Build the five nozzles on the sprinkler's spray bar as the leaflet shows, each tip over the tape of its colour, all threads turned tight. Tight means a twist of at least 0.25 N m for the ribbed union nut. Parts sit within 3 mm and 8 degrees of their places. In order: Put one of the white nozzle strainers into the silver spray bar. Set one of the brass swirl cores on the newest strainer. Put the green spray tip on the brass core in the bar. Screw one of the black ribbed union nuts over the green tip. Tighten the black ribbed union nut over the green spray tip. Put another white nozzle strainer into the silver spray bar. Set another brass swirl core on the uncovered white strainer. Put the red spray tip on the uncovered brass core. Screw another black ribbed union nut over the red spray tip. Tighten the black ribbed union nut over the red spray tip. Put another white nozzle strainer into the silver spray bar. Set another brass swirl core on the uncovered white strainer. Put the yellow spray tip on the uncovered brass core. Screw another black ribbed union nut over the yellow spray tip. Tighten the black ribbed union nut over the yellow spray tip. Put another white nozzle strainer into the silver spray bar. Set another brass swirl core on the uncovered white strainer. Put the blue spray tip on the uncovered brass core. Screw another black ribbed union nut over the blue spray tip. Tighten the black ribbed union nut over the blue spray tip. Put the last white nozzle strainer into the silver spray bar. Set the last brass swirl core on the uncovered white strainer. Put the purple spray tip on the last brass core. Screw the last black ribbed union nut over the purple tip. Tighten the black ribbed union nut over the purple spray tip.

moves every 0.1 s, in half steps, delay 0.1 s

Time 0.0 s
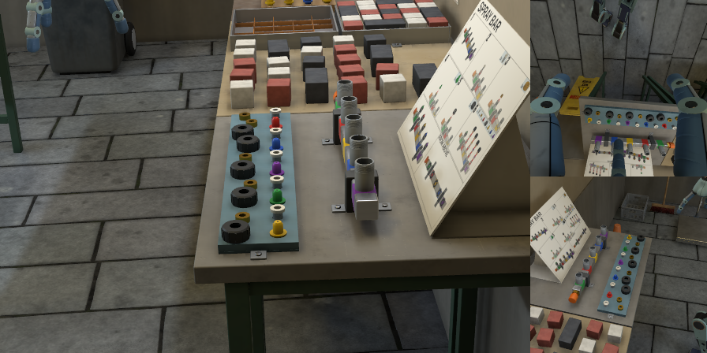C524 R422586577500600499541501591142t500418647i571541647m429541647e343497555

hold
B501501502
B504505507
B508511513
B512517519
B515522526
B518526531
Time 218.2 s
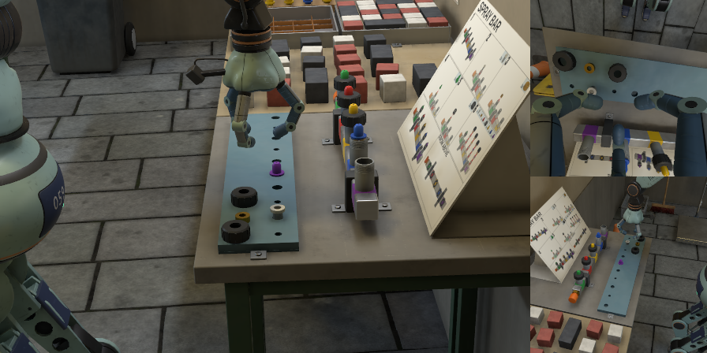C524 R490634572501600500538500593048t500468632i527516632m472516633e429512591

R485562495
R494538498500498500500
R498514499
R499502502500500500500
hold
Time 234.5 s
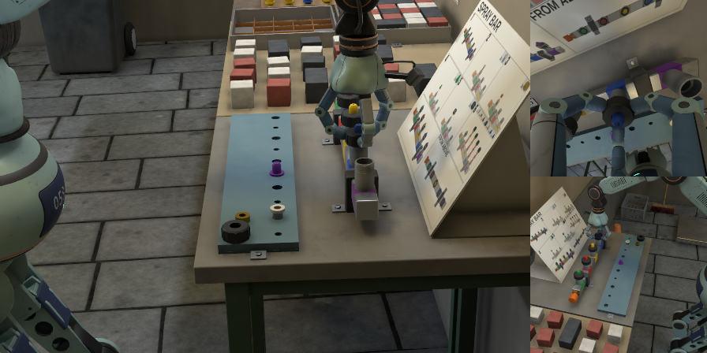C524 R533638581500600500415500447036t500474632i522513632m477513632e455536592

R500498500500566500500
hold
hold
hold
hold
hold
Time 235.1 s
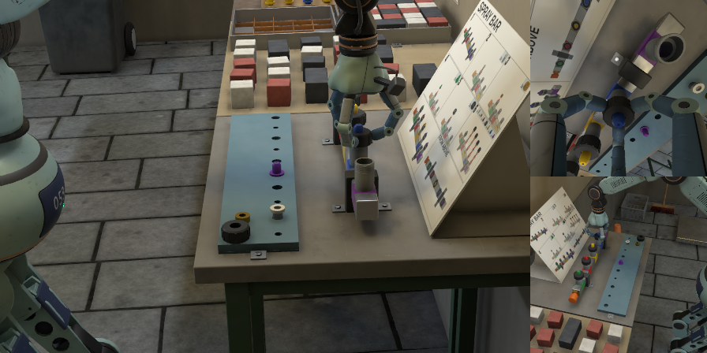C524 R533638581500600500400500493036t500474632i522513632m477513632e455536592

hold
R500496500
Rt500507496i490496495m511494493
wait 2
R500496500500494500500t500504498i495498498m506497497
R500496500500484500500t500500501i499500500m500500501
R500496500500478500500t500498500i502501500m498501500
R498498499500470500500t500496500i504501500m497502500
R498500499500440500500t500495500i504501499m497502499
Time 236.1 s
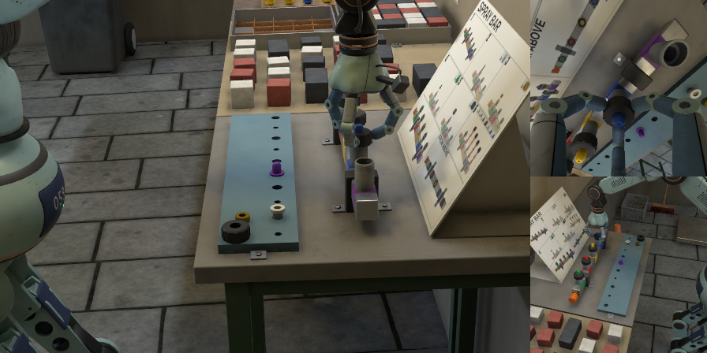C524 R533638581500600500401500483039t500473633i523515633m475514634e455536592

R500500500500408500500t500497500
R500500500500396500500m499501500
R500502500500394500500
R500502500498394499500t500499500
R500500500498392499500
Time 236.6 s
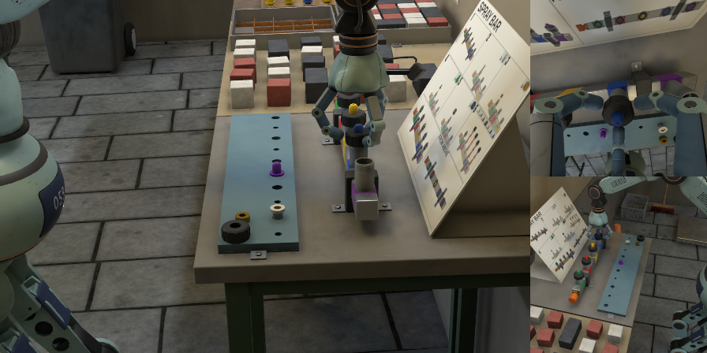C524 R533638581500600500444500417047t500469633i527516632m472516633e455536592

R499498502500392500500
R500500500500392500500
R500500500500394500500
R500500500500394500500
R500500500498394499500
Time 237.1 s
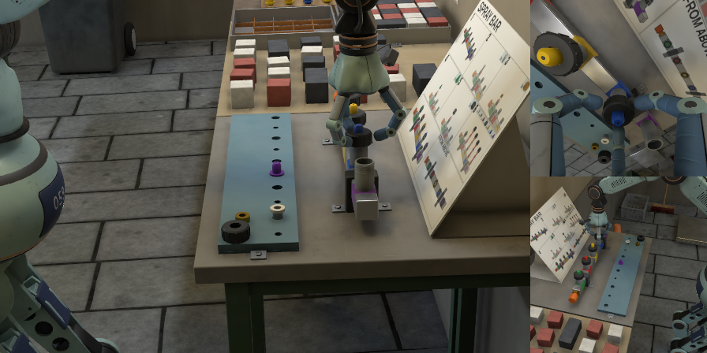C524 R533638581500600500542500409048t500468633i527516632m472516633e455536592

R500500500498394499500
R500500500500392500500
R500500500500394500500
R500500500500392500500
R500500500500392500500
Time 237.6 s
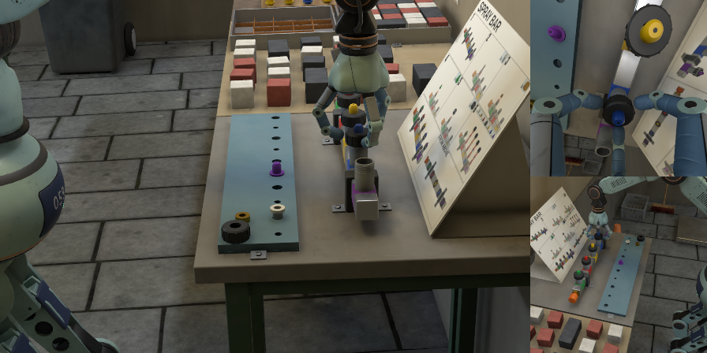C524 R533638581500600500599500487048t500468633i527516632m472516633e455536592

R500500500498394499500
R500500500498392499500
R500500500500392500500
R500500500500392500500
R500500500498392499500
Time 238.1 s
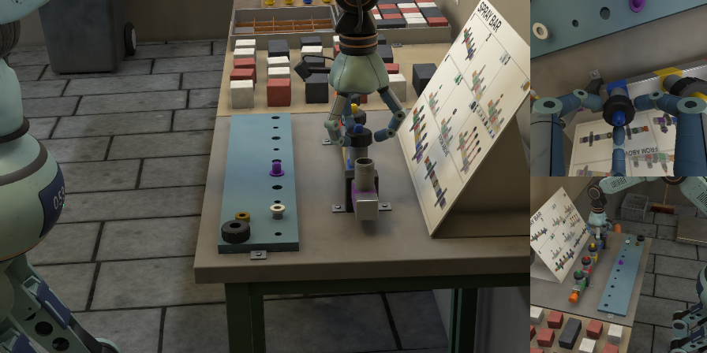C524 R533638581500600500564500577048t500468633i527516632m472516633e455536592

R500500500498394499500
R500500500500392500500
R500500500500392500500
R500500500500394500500
R500500500498394499500
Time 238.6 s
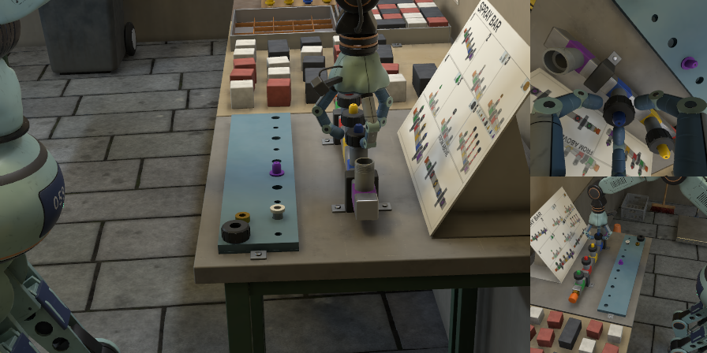C524 R533638581500600500467500595048t500468633i527516632m472516633e456536592

R500500500498394499500
R500498500500400500500
R500500500500436500500
hold
hold
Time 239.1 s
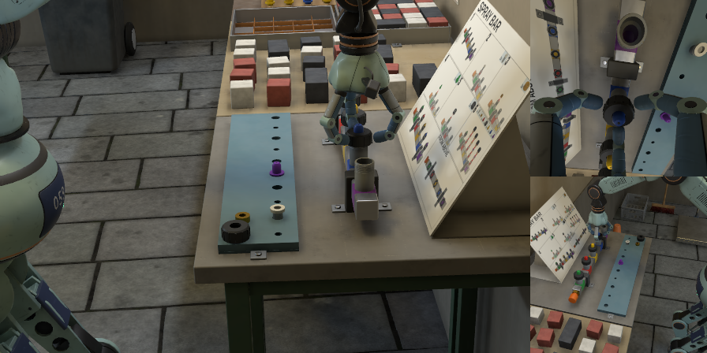C524 R533638581500600500407500536048t500468633i527516632m472516633e456536592

R500500500500500500500
hold
Rt500504500i496498501m504497500
R500500500500504500500
R500500500500516500500i496498500m505497500
R500500500500552500500t500507500i495497500m505497500
R500500500500588500500i499500500m500500499
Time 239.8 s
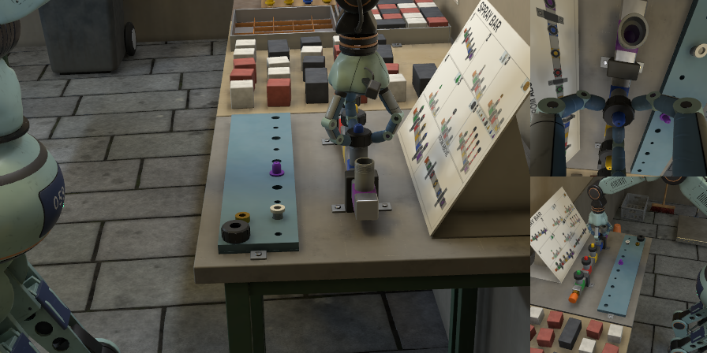C524 R533638581500600500408500539040t500472633i524514633m476514633e456536592

R500500500502606501500t500502499i496498498m503497498
R500500500502608501500t500506496i490494494m510493494
R500500500500612500500t500510493i484491489m516490490
R500500500500610500500t500512493i483490489m517490489
R500498500500608500500i483491489
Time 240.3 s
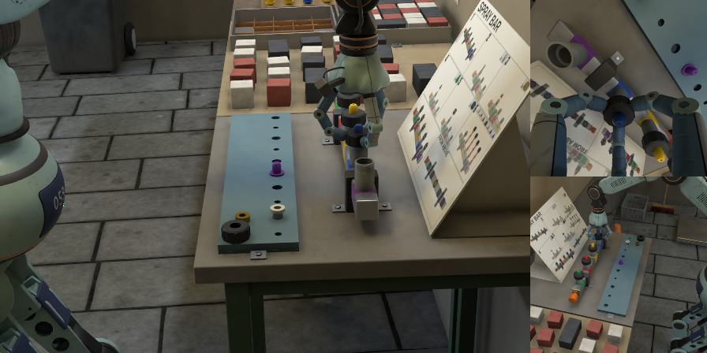C524 R533638581500600500479500598036t500474633i523513633m477514632e456536592

R500498500502610501500m516490490
R500498500502612501500
R500498500502612501500
R502498501500610500500
R502498501500610500500
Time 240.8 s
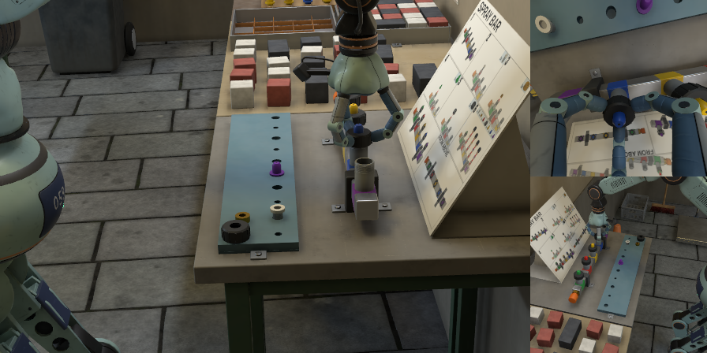C524 R532638581500600500573500568036t500474632i523513632m478514632e456536592

R500498500502610501500
R501498498502612499500
R501498498501610498500
R500498500500610500500
R501498498502608501500
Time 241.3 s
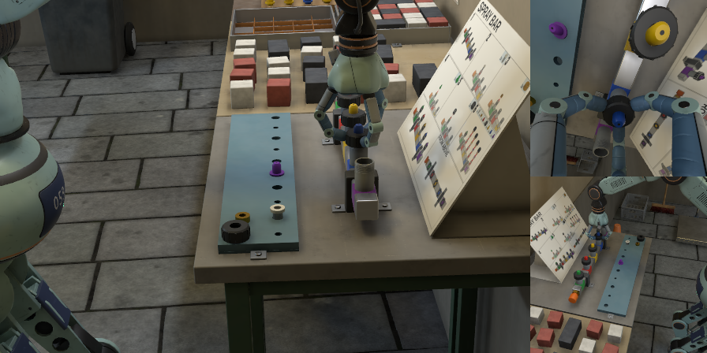C524 R532638581500600500596500471036t500474632i523513632m478513632e455536592

R501498498502610499500
R501498498501610498500
R500498500500610500500
R500498500500612500500
R501498498500612500500
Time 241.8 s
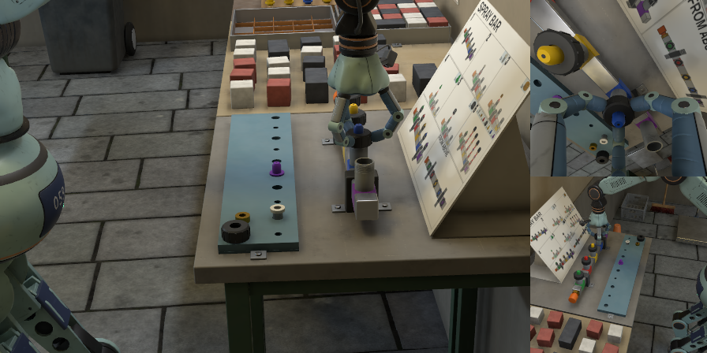C524 R533638581500600500525500403036t500474633i523513632m477513632e456536592

R501498498500612500500
R500498500500610500500
R500498500500608500500
R500498500500610500500
R500498500500610500500
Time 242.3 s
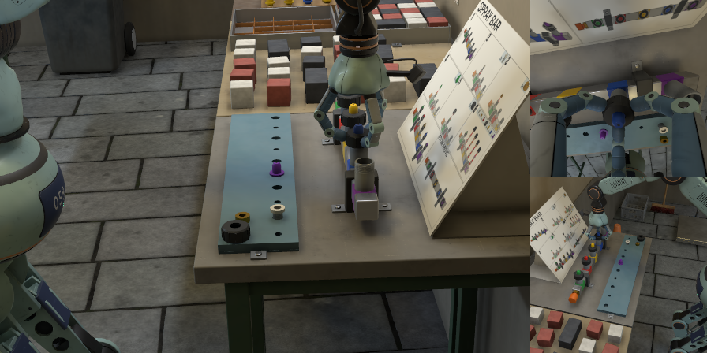C524 R533638581500600500428500430036t500474633i522513632m477513632e456537592

R500498500500604500500
R500498500500564500500
R500498500500522500500
Rt500510494i485493491m514493492
Rt500508495i488494493m511494494
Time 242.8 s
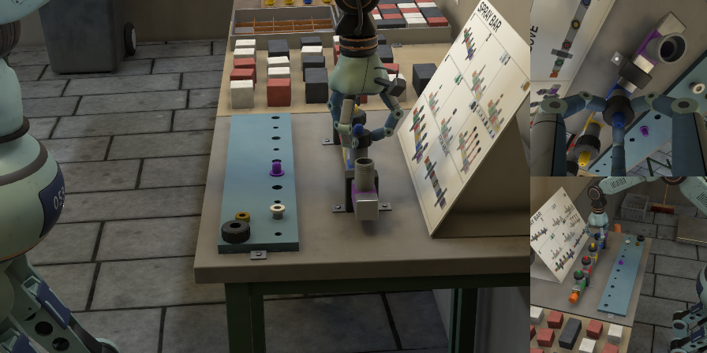C524 R533638581500600500400500493036t500474633i522513632m477513632e456536592

Rt500507496i490495495m509495496
R500498500500492500500t500502499i496498499m504498499
R500498500500484500500t500499500i501500500m499500500
R500498500500478500500t500497500i503501500m498501500
R500500500500468500500t500495500i504502499m497502499
R500500500498440499500
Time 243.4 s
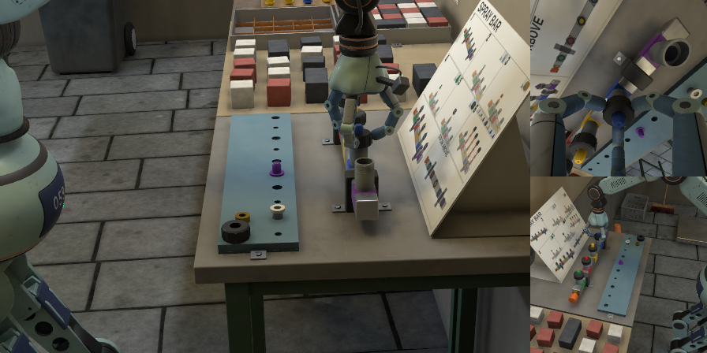C524 R533638581500600500402500482040t500472633i524514633m475514633e456536592

R500500500498410499500
R500500500500396500500m499501500
R500500500500394500500i501500500
R500500500500392500500
R500500500500392500500
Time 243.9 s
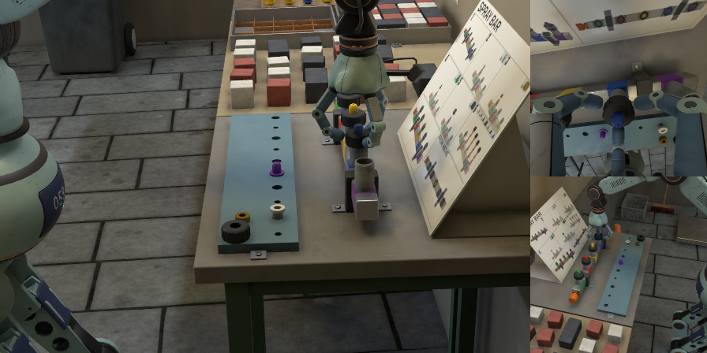C524 R533638581500600500444500417047t500468633i527516632m473515632e456536592

R500500500500394500500
R500500500500392500500
R500500500500392500500
R500500500500392500500
R500500500499392498500
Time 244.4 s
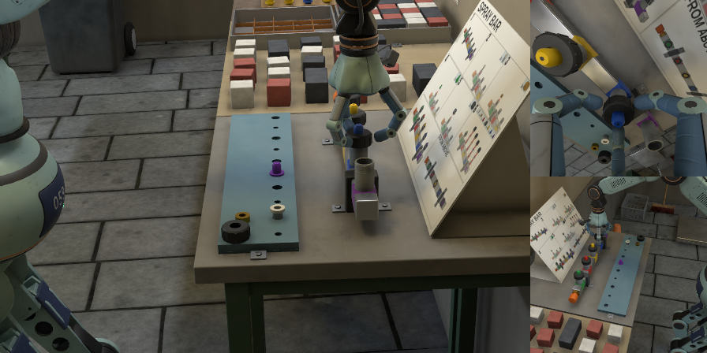C524 R533638581500600500541500409047t500468633i527516632m473515632e456537592

R500500500499394498500
R500500500500392500500
R500500500499392502500
R500500500500394500500
R500500500500394500500
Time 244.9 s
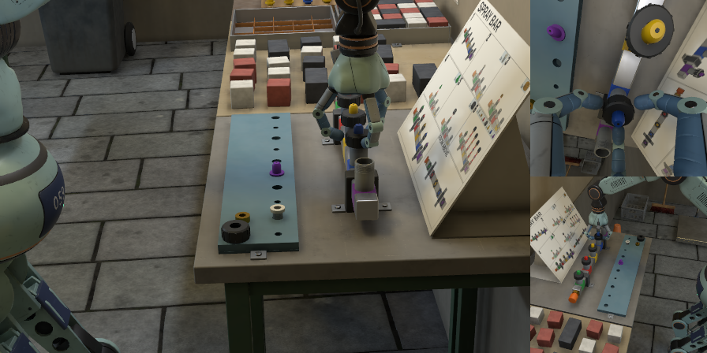C524 R533638581500600500599500488047t500468633i527516632m473515632e456536592

R500500500498394499500
R500500500498392499500
R500500500500392500500
R500500500500394500500
R500500500500394500500
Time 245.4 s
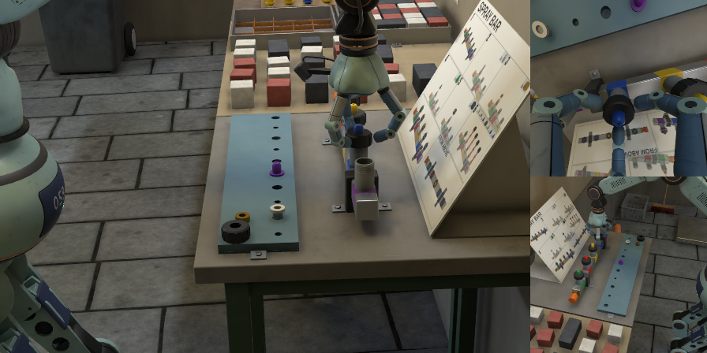C524 R533638581500600500563500578047t500468633i527516632m473515632e456536592

R500500500498392499500
R500500500498392499500
R500500500500392500500
R500500500500392500500
R500500500500394500500
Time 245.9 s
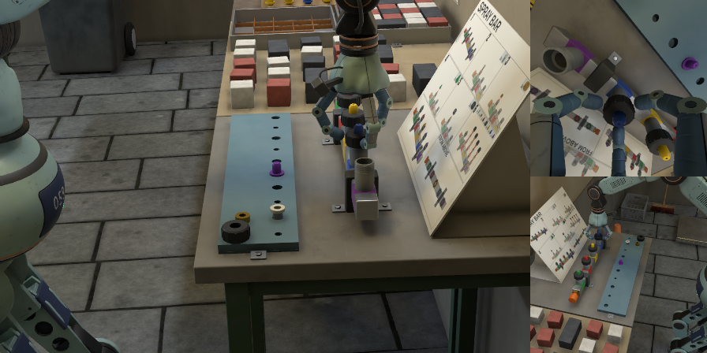C524 R533638581500600500467500594047t500468633i527516632m473515632e456537592

R500500500500392500500
R500500500499400498500
R500500500499436498500
hold
hold
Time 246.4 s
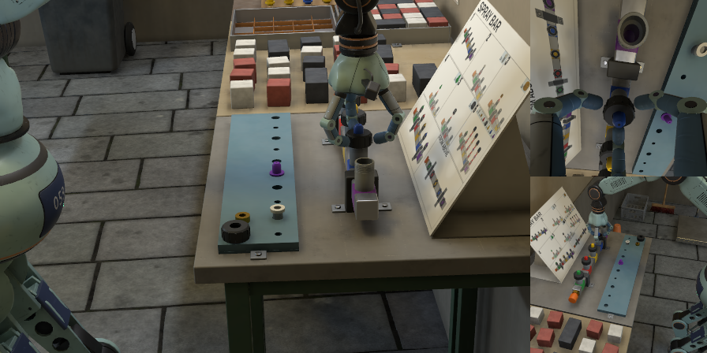C524 R533638581500600500407500536047t500468633i527516632m473515632e455536592

hold
hold
hold
R500502500
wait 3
R500500500500502500500t500504500i496498500m504498500
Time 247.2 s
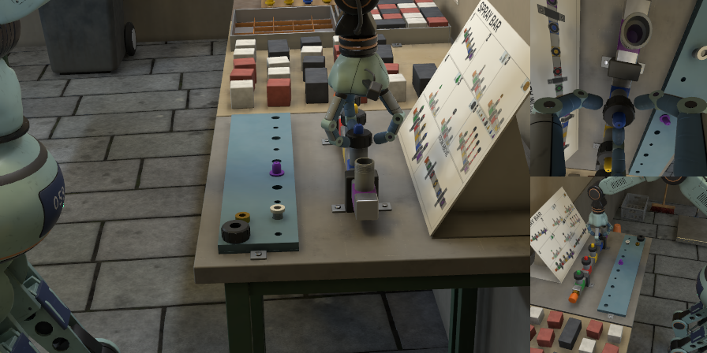C524 R533638581500600500406500535047t500468633i527516632m473515632e456536592

R500500500500514500500
R500500500502552501500i496498500
R500500500502590501500t500506499i496498500
R501500498500606500500t500501500i499500500m500499500
R500500500500608500500t500505498i494497497m506495497
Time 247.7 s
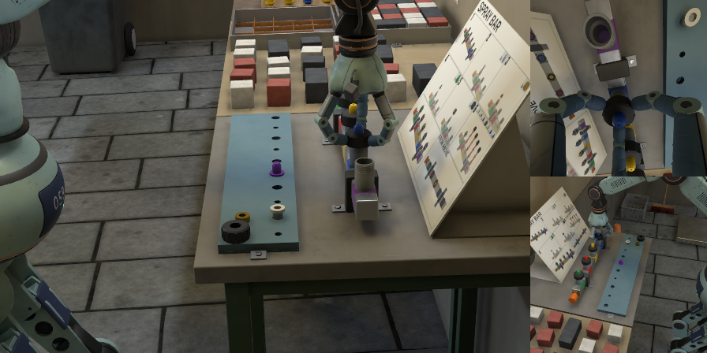C524 R533638581500600500432500574040t500473633i524514633m476515633e456536592

R500500500502610501500t500509495i487493492m513491492
R500500500502610501500t500513493i483491489m517489489
R500500500502610501500t500512494i484491490m516490490
R500500500500610500500
R500500500501610502500
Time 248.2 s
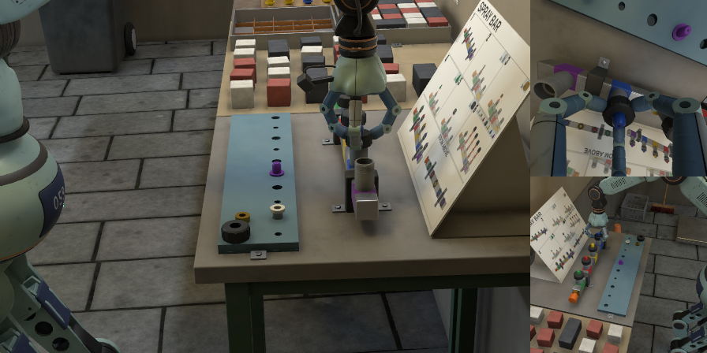C524 R533639581500600500530500596037t500474632i523513632m477514632e456536592

R500500500502610501500
R500500500502612501500
R500500500502610501500
R501500498500610500500
R501500498500608500500
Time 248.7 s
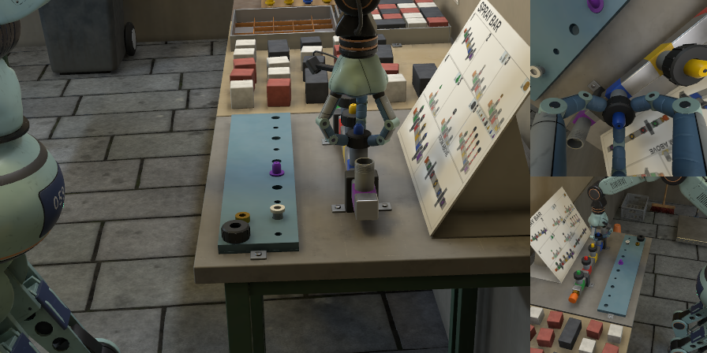C524 R532639581500600500597500523037t500474632i523513632m477514632e456537592

R501500498502610499500
R501500498502612499500
R501500498500610500500
R502500501500610500500
R502500501500610500500i482495490m513489491
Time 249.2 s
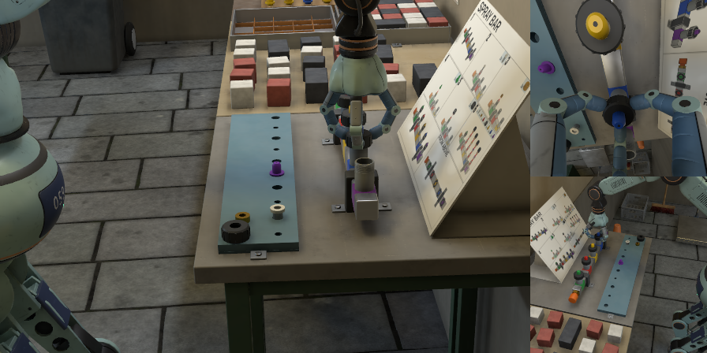C524 R532639581500600500569500428037t500474632i525510632m479516632e456537592

R501500498500604500500i481499491m511486492
R500500500500464500500
Rt500512493i481500491m510484491
R498500499500462500500
Ri487493492m516490490
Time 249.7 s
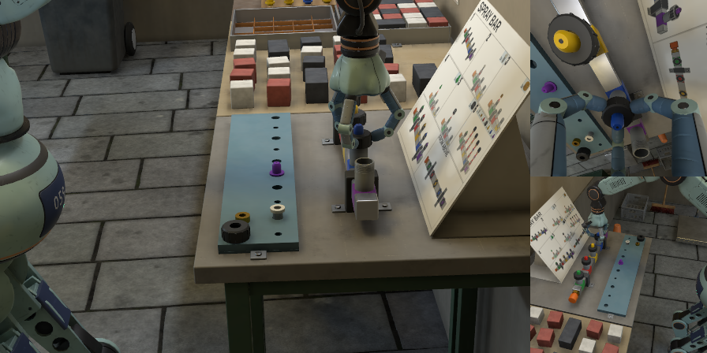C524 R533639581500600500557500418037t500474633i520514631m475513632e456537592

hold
R497500497500508500500i488492492m518490490
R497500497500526500500
R497500497500534500500
R498500499500530500500
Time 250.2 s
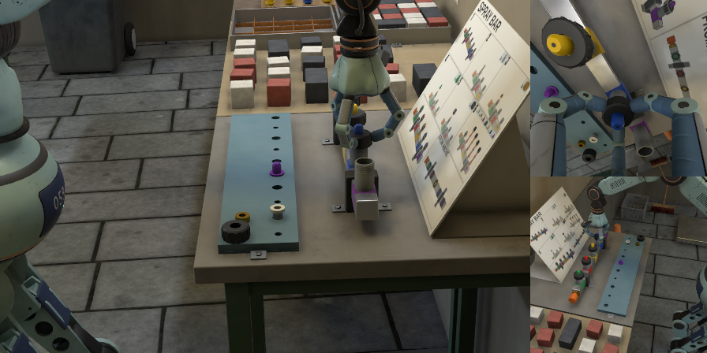C524 R533639581500600500547500412036t500474633i522512632m477514632e456537592

R498500499500520500500t500513493i484495491
Ri483496491m513486490
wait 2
Rt500507496i490497495m508492495
Rt500501500i499500500m501499500
Rt500498500i501501500m499501500
Rt500496500i503502500m496502500
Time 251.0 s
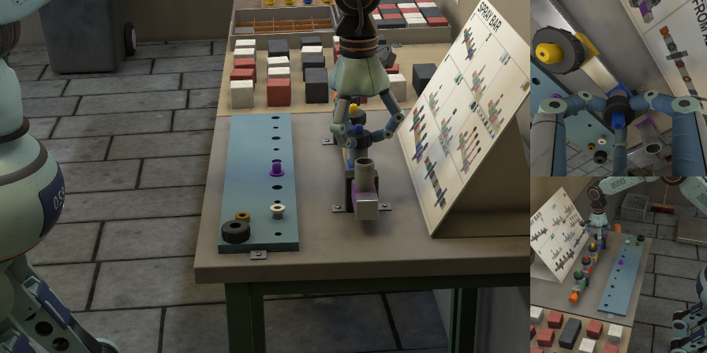C524 R533639581500600500537500407037t500473633i524510632m479516632e456537592

Rt500496500i503502500
hold
Ri501502500m498500500
Ri500502500m498499500
R500492500i500502501m498498501
R500474500
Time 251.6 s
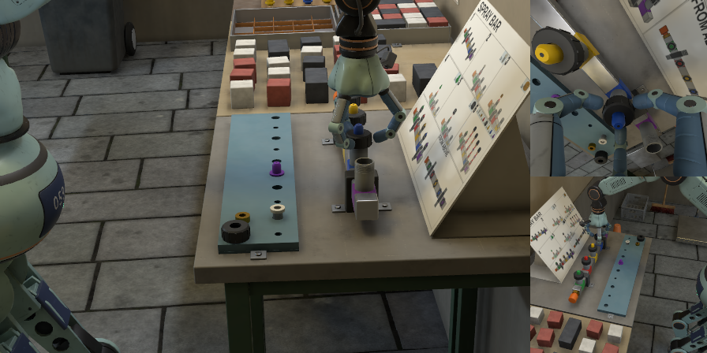C524 R533639581500600500536500407046t500469633i528514632m475518632e456537592

R493454496500492500500i500501500m499499500
R481440486500478500500
R466444475500458500500
R454466465500438500500i500501500m499500500
R448486464500428500500
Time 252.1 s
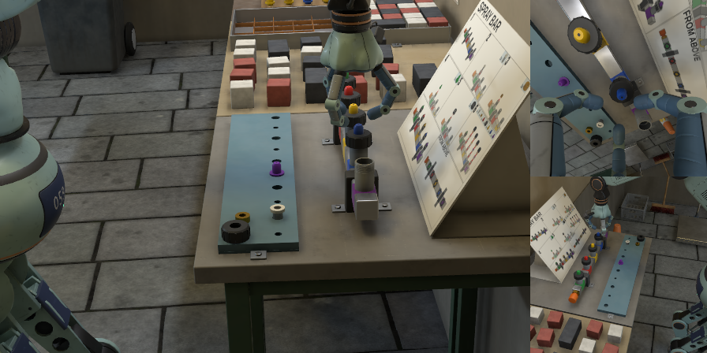C524 R529627578500600500552500414047t500469633i528515632m473516632e450529591

R448496464500422500500
R453500467500420500500
R455504468499422502500
R457508469498422501500
R457512469498422499500
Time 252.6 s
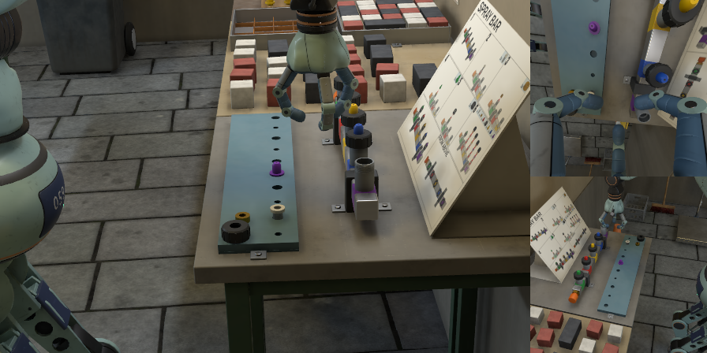C524 R515625569500600500595500470047t500469633i527516632m473516632e441521588

R459514471500422500500
R460522472499422502500
R464530473499422502500
R466538475500422500500
R471550479498422499500
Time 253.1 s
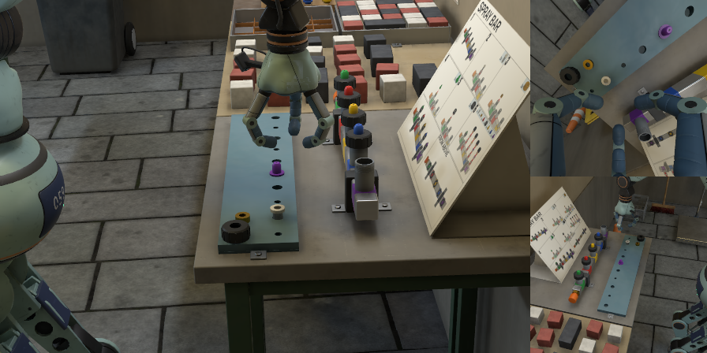C524 R504631561500600500591500542047t500469633i527516632m473516632e437518585

R476562482498424499500
R484564489500436500500
R492554493500462500500
R497534497498486499500
R498516499
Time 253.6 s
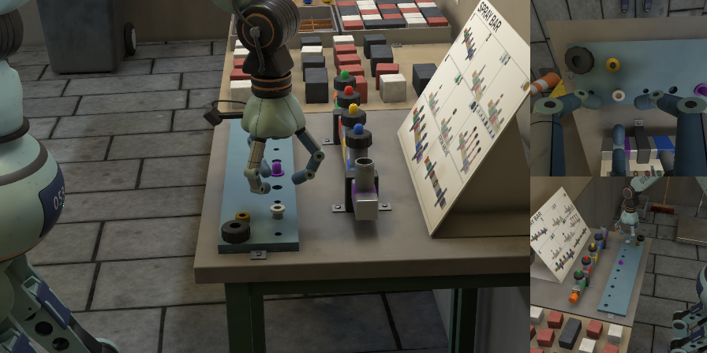C524 R498646557500600501551500586047t500469633i527516632m473516632e441522581

hold
hold
hold
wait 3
R502514501t500504499i496498500m504498500
R503528503
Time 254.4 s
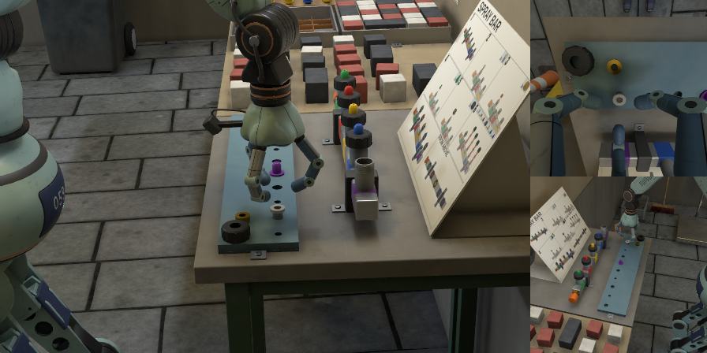C524 R498648557500600500550500586047t500469633i527516632m473516632e442523581

R503532503t500503500i496498500m504498500
R501528502t500505500i496498500m504497500
R500524500t500503499i498499499m502498499
R500518500t500506497i493496496m507496496
R500514500t500501500i497498499m503498499
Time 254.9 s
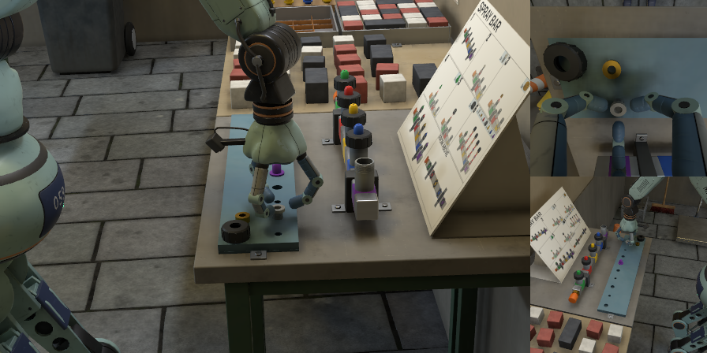C524 R498656557500600500550500586034t500475632i522513632m478512632e446527580

R500510500t500504498i492495496m508496496
Rt500500501i499499501m501500501
Rt500499502i503502503m497502503
hold
Rt500498501
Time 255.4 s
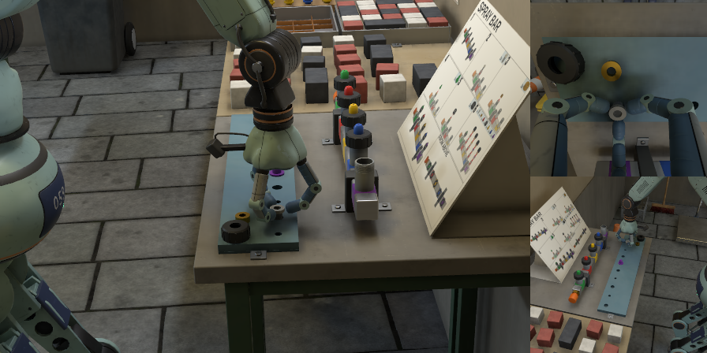C524 R499657557500600500550500586028t500477632i518511632m482511632e447528580

Rt500506500i496498500m504498500
Rt500506500m504497500
Rm504497500
Rt500504500i496497500m504497500
Rt500499500i500499500m501500500
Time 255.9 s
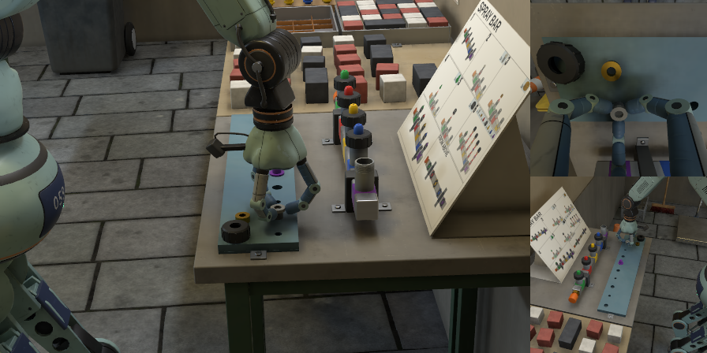C524 R498657557500600500550500586021t500482633i516510632m484509633e447528580

Rt500500498i498498498m503499498
Rt500503497i495497496m505497496
Rt500505497i493497495m507496495
R500498500i493497496
R500482500
